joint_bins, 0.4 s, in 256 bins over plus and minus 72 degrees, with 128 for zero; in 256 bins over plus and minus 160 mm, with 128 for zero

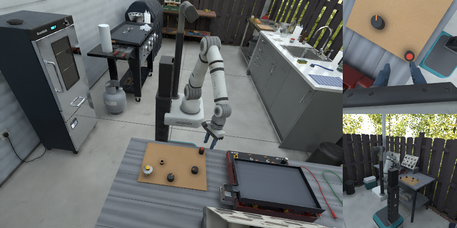R joints 72 14 120 -16 40 -94, 160 -442 953, -13 -17 -98, -56 83 -6, 44. Torso joints 451. Base. Camera -45 -1158 1726, -3 78 -63, 99 9 7

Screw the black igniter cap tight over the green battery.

140 132 124 151 137 127 101 128 128 128 128
